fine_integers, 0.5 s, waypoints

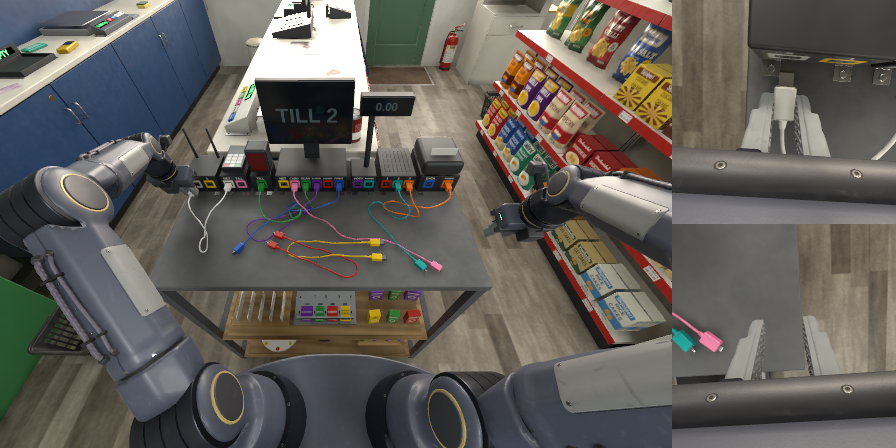R 415 -382 1010, 34 0 -94, 1 -100 0, 31. L 637 456 926, 34 0 -94, 0 -100 0, 17. Base. Head 0 52. Camera 48 0 1506, 62 0 -79, 0 -100 0
41481,-38243,101039,-30913,-130,-5450,3101,63678,45649,92565,30893,-60,5486,1671,0,0,0,-16,9015

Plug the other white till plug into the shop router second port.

41370,-38287,101071,-30913,-130,-5440,3101,67095,45607,92568,30877,-32,5891,0,-17,-2,10,-31,8994
